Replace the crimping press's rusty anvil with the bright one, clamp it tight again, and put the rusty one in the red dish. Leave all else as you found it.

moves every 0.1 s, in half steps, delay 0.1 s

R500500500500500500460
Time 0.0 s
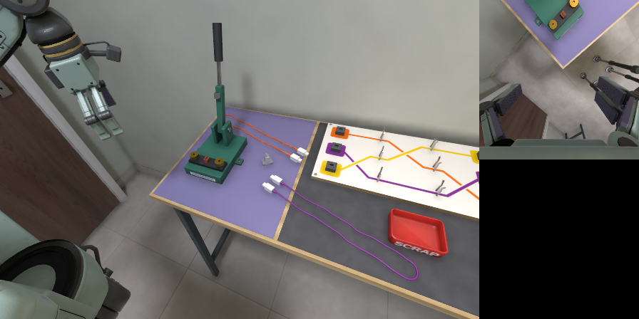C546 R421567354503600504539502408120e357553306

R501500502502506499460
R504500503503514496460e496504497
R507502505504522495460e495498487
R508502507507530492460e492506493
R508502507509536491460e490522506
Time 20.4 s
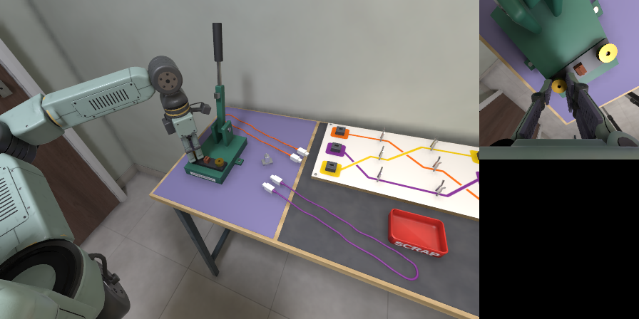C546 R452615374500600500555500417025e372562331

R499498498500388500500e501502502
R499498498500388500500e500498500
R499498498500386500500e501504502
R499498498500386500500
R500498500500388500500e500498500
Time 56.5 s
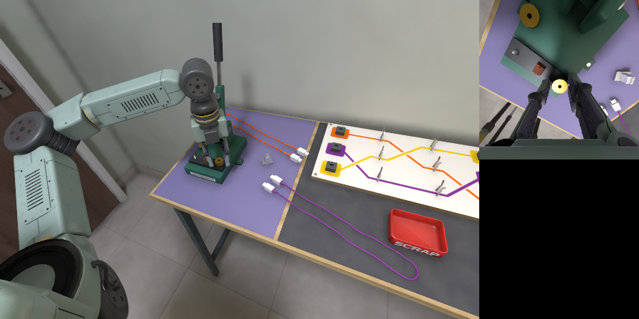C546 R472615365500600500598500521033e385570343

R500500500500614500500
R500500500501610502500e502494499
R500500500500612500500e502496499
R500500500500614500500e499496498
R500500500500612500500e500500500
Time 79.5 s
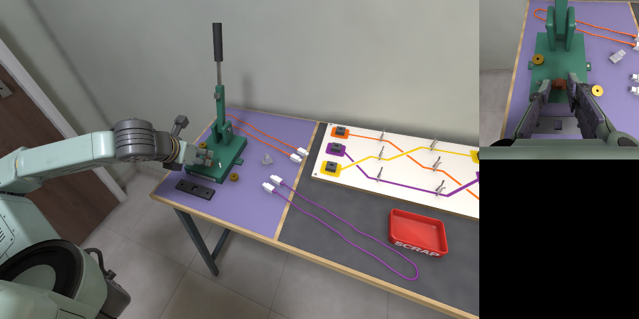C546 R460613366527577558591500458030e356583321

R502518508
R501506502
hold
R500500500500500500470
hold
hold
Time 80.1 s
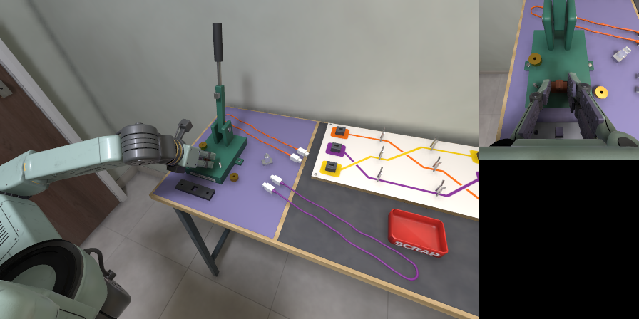C546 R461617367527577558590500457030e356586322

hold
hold
hold
hold
hold
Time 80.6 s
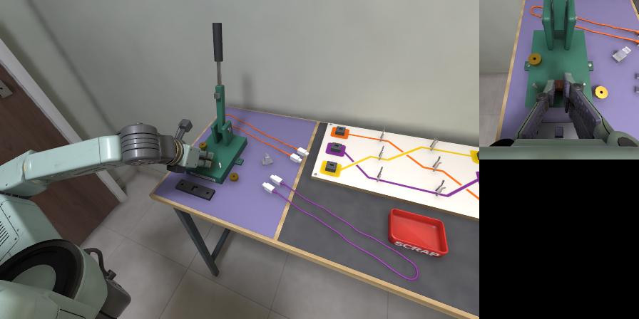C546 R461617367528577558590500457014e356586322

hold
hold
R500490500
R500480500
R500468500
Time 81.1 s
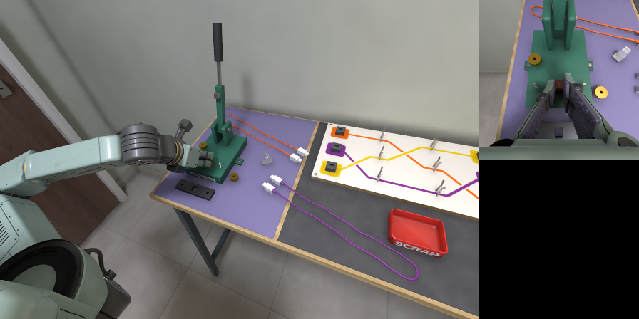C546 R461617367527577557590500457013e356586322

R499460498
R504452495
R516444491
R545448475500506500500
R575464458500510500500
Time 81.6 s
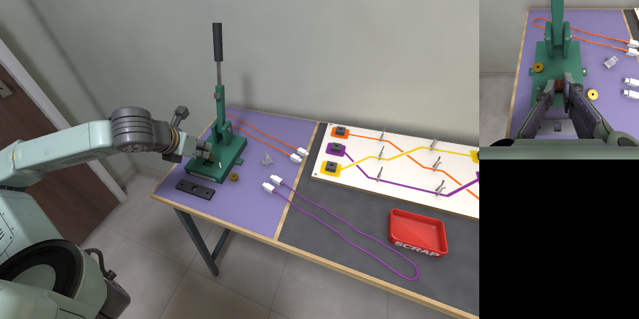C546 R462605367527577558590500457013e358579323

R590478452500514500500e571456557
R594482447500516500500e580458556
R592486447500514500500e583458550
R593490448502512499500
R593494448501512497500
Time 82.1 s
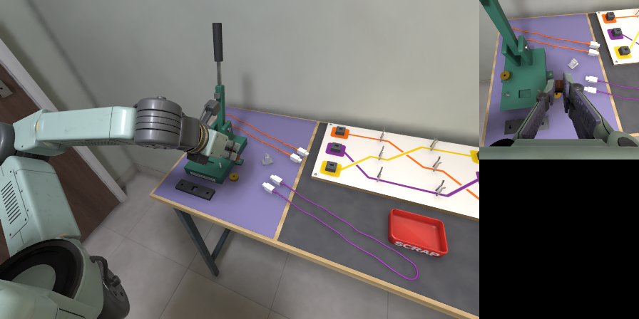C546 R485598354533577554585501447013e377566337

R591496449499512498500e603492550
R592498447499512498500e611500548
R594500447500512500500e618500539
R593498448500512500500e619508532
R592500447499512498500e614502519
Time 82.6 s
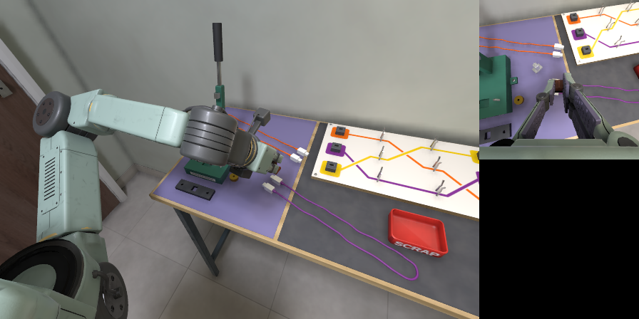C546 R511597340539577551579500438013e406561349

R591500449501512497500e601490505
R593498446502512499500e613508506
R594500447500514500500e613518501
R594502447500514500500e603506491
R593504448501514497500
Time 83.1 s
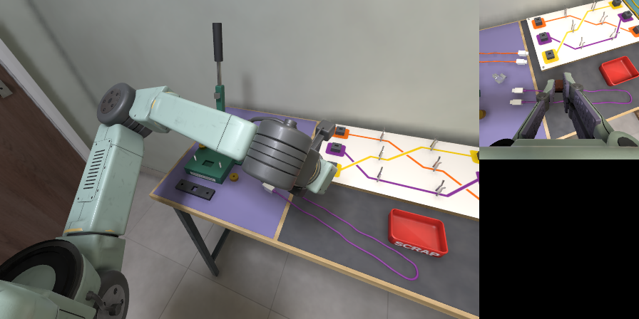C546 R536598326544577546571500430013e437563352

R590510448499514498500
R593516448499514498500
R591518449499512498500
R591520449501512497500
R587524451502512499500
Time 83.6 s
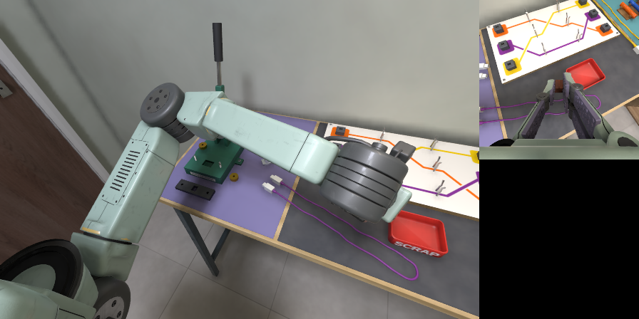C546 R561601312549577540563500422013e462563345

R570522461500510500500
R549516473499508498500
R524506489
R508502498
hold
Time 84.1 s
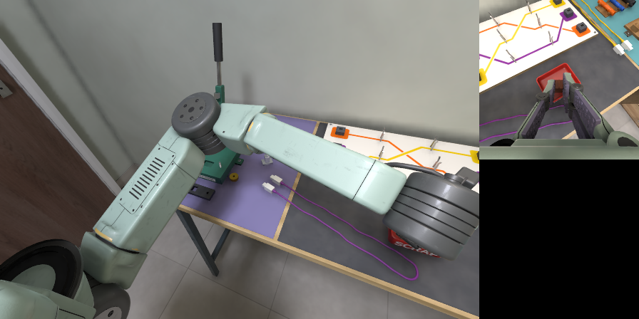C546 R577606303553577536557500418013e476565338

hold
hold
R520514516
R537534530
R533558527
R519570514
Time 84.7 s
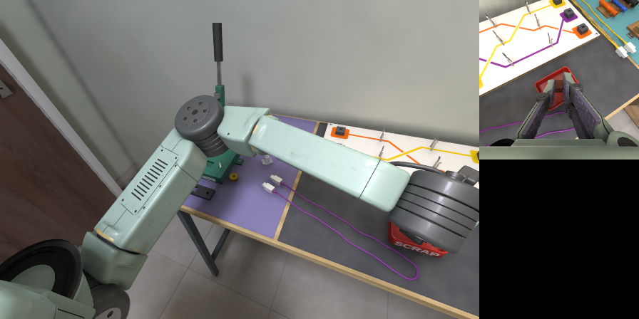C546 R581609306553577536557500418013e477568338

R508556507
R503534501
R500514500
hold
hold
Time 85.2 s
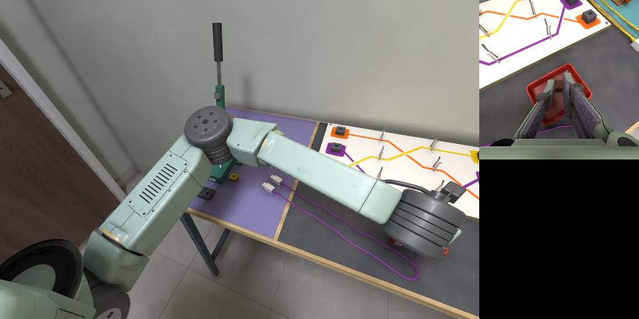C546 R584621308553577536557500418013e479574339

R498502501500500500515
hold
hold
hold
hold
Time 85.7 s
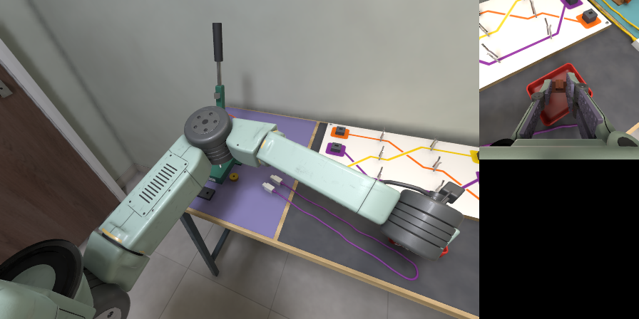C546 R584621308553577536557500418028e478574340

hold
R499484498
R495456496
R484432500500492500500
R467424511500476500500
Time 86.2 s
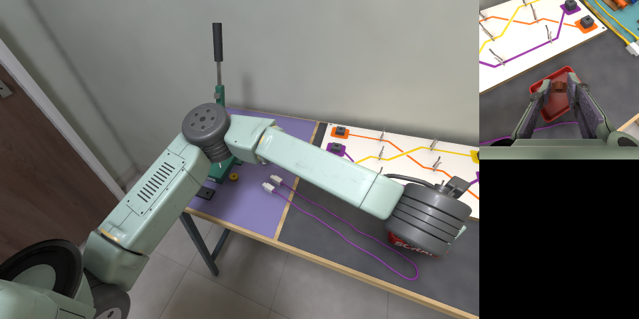C546 R583615308553577537557500418028e478572339

R451432532500466500500
R435452552501466502500
R422468566501464502500
R417478569500462500500
R415482570500462500500
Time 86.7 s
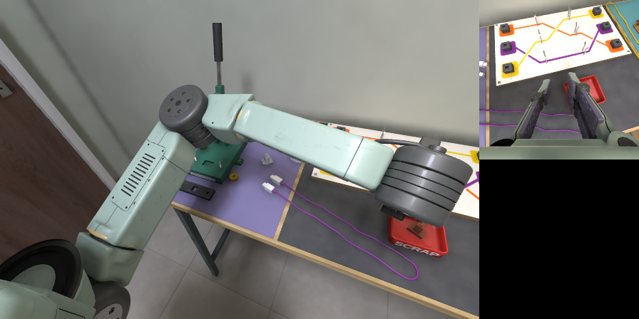C546 R569602318541577549577500436028e471562340

R415488570499464503500
R415494573501466502500e440496524
R414498571500468500500
R413502574500466500500
R414504571501466502500
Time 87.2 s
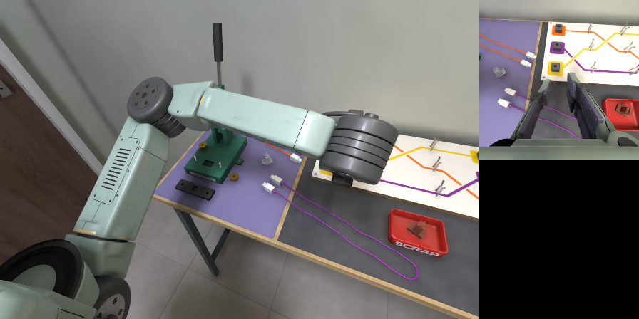C546 R544599338523577560594499466028e454559346

R415510570501466502500
R414516571499464503500
R415524570499464503506
R418530566500464500500
R424530561500466500500
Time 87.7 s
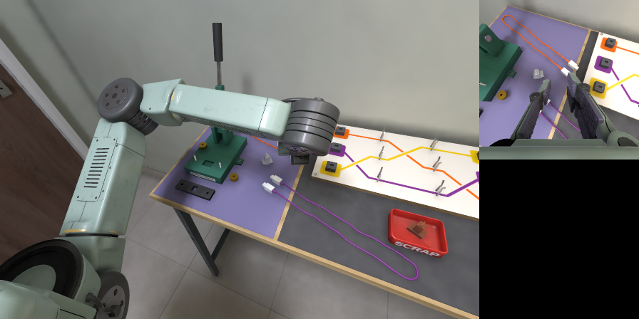C546 R521603357502577564600500497032e437559350

R435528552501470502500e462518510
R454524537501480502500
R477520520500490500500
R494510506500496500500
hold
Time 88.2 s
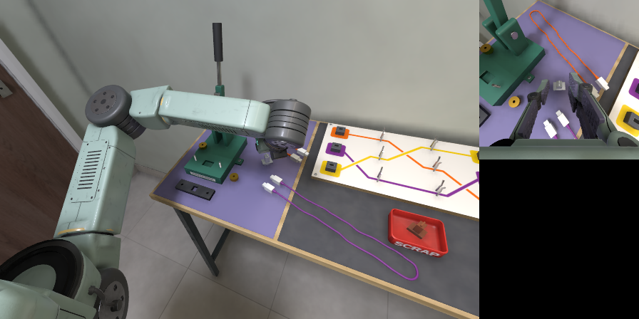C546 R508609367490577563599500517034e428563352

R500502500
hold
hold
R500530509500498500497
R499556519500496500500
R499560519500496500500
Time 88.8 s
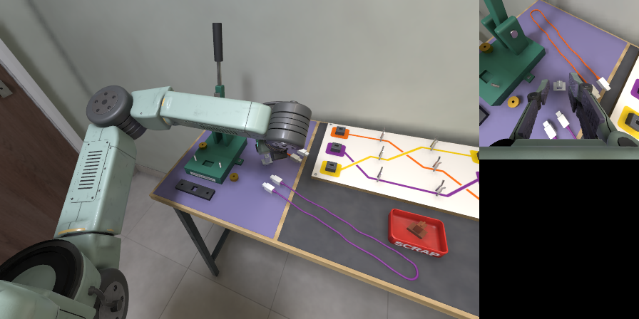C546 R508612367489577563598500518034e428565353

R499544510
R499524503
R499510503
hold
hold
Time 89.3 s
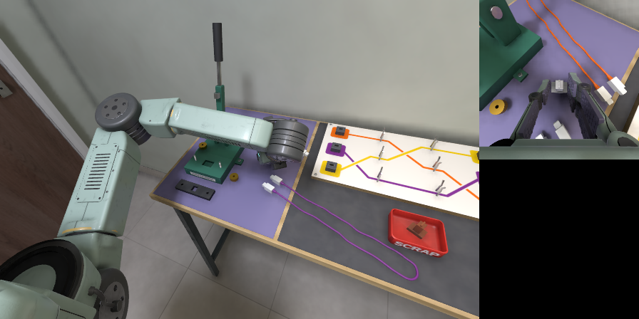C546 R508622370487577563598500520031e428569354

hold
R500500500500500500469
hold
hold
hold
hold
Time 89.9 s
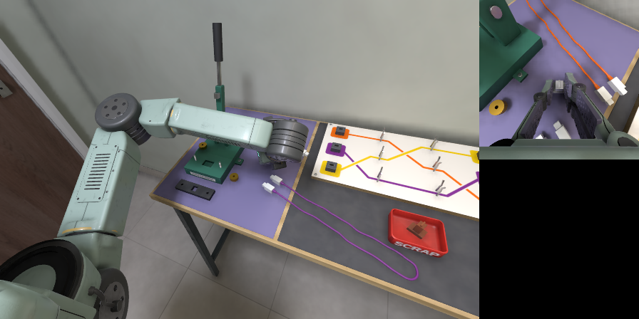C546 R508622370487577563598500520015e428569354

hold
hold
hold
R500488500500504500500
R502464499500510500500
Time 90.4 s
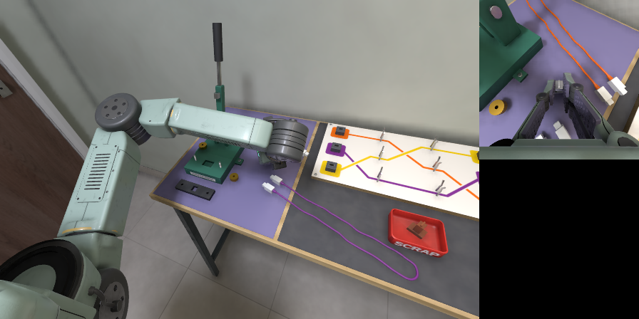C546 R508622370487577563598500520013e428569354

R493438499500518500500
R478416498500528500500
R455418498500532500500
R429434496500532500500
R408458496500530500500e366516474
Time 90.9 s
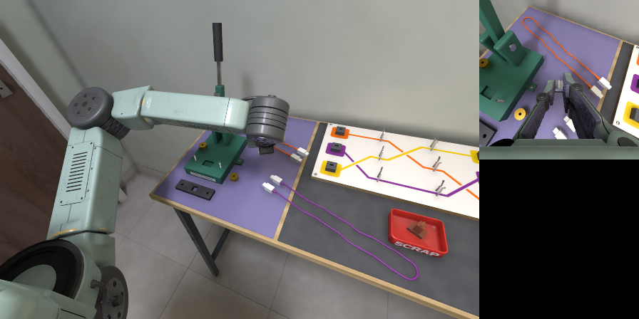C546 R503606370500577564600500500013e415563351

R400478496500530500500
R397494496501530502500
R394506495501528502500
R397518496500528500500
R404530496498528501500
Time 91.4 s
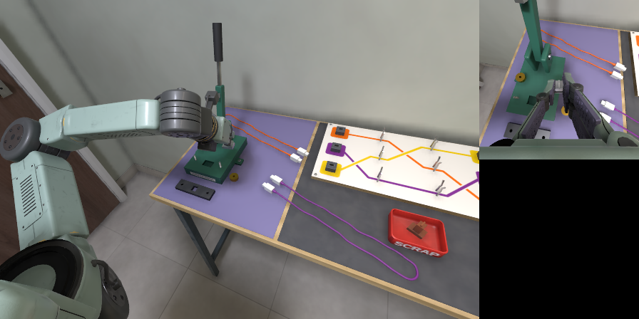C546 R477600368518576562596500472013e378572340

R425540496498522501500
R460552497
R487550498
R499532498
R500516500500500500500
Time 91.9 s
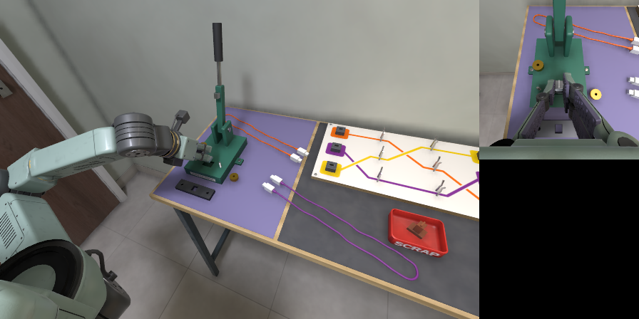C546 R461610367527577558591500458013e358591325

hold
hold
hold
R500510500
R500518500
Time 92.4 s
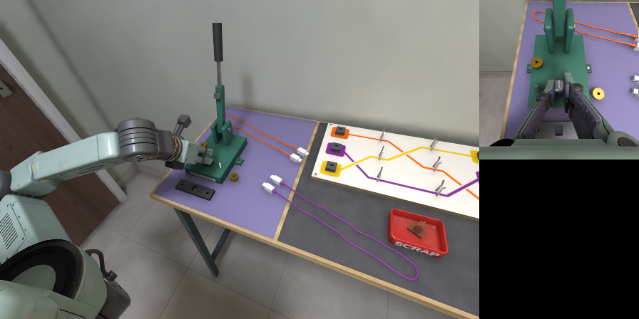C546 R461613367527577558591500458013e358592325

R500514500
hold
R500500500
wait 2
R500506500
R500510500
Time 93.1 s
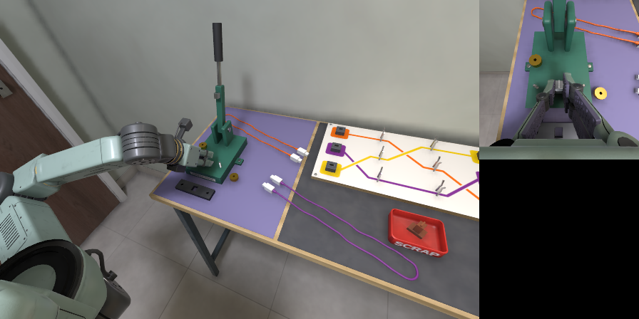C546 R461616367527577558591500458013e358593325

R500508500
hold
hold
R500506500498500501515
hold
R500504500
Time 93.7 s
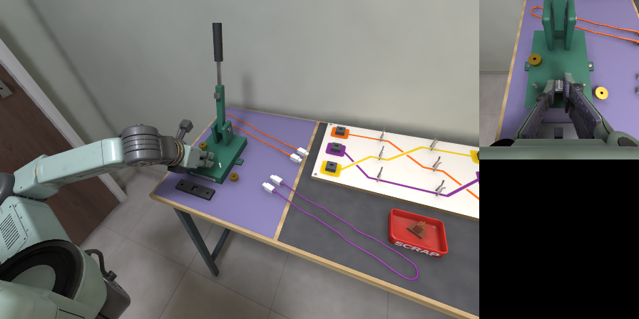C546 R461617367527577558591501458015e358594325

hold
hold
hold
R497484495
R493456488
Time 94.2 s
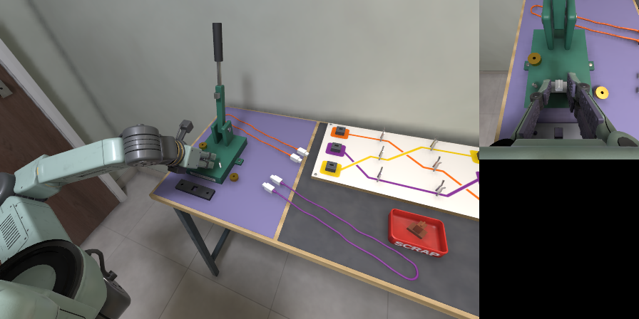C546 R461617367527577558591500458028e358594325

R490450483496492497518
R491468480490480494500
R492486482485470494500
R490492483484466495500
R490492483484464495500e522470520
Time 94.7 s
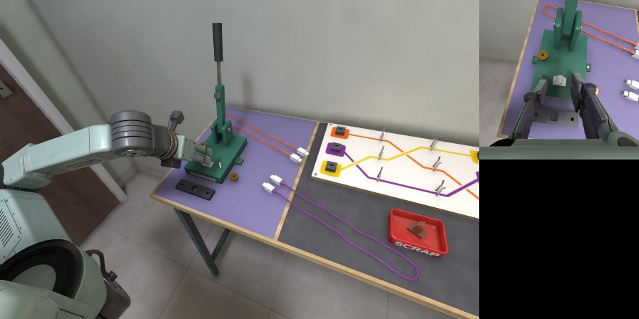C546 R459609363522580557595495470043e359586326

R490492483483466494500e520466512
R492492482483466494500e510440494
R490490483484466495500e508436489
R490492483484466495500e511456496
R491492484483466494500
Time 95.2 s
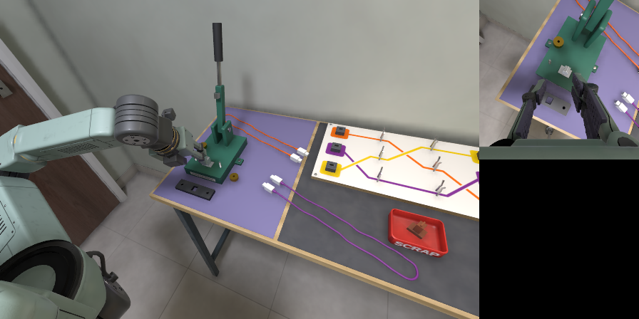C546 R456606358509587549599488504046e363574327

R491494484483466494500
R494496485483466494500
R495498487483466494500
R493500488484466495500
R494504490484466495500
